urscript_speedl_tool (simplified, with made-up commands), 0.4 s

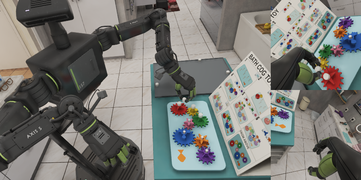R -133 556 334, -1 100 0, 82 1 -58, 45, tips 15 17 124, 24 76 125, 7 77 125, -10 40 66, -22 39 59. L 151 640 665, -1 100 1, -86 -1 50, 12, tips 15 -32 124, 24 -59 125, 6 -59 125, -10 -43 56, -22 -41 51. Base. Camera 738, -8 64 76, 99 12 0

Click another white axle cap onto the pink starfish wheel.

right: speedl(in_tool([-0.002, 0.000, 0.001, 0.00, 0.00, 0.00]), a=5)
right: rq_move(135)
right: set_thumb([0.000, 0.000, 0.000])
right: set_index([0.000, 0.000, 0.000])
right: set_middle([0.000, 0.000, 0.000])
right: set_ring([0.000, 0.000, 0.000])
right: set_little([0.000, 0.000, 0.000])
left: speedl(in_tool([0.150, -0.124, -0.008, 0.01, 0.00, 0.20]), a=5)
left: rq_move(255)
left: set_thumb([-0.001, -0.009, -0.003])
left: set_index([-0.001, 0.006, -0.002])
left: set_middle([-0.001, 0.007, -0.001])
left: set_ring([0.000, 0.000, 0.000])
left: set_little([0.000, 0.000, 0.000])
set_base([0.000, 0.000, 0.000])
